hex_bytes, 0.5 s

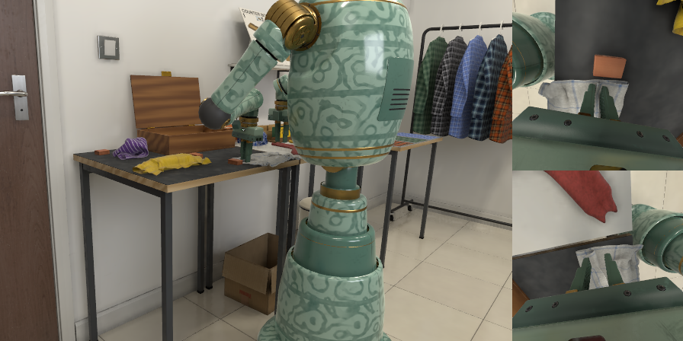R 110 225 1590, 0 100 -1, 76 -1 -65, 26. L -27 277 1423, -5 100 4, -74 -6 66, 11. Base. Camera 1094, 1 22 98, 100 -4 0

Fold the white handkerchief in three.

800800800800800800C3E8017FD807800800800FDF800800800
